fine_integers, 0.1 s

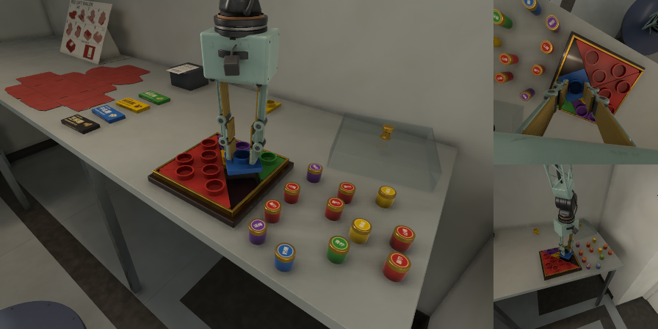R 613 -421 911, 2 0 -100, -33 94 -1, 41. Base. Camera 203 -745 1236, 65 50 -57, 61 -79 1
61322,-42076,91132,-5186,30795,-118,4095,0,0,0

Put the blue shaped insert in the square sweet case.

60908,-42186,90693,-5326,30985,-52,3652,-17,-2,-1
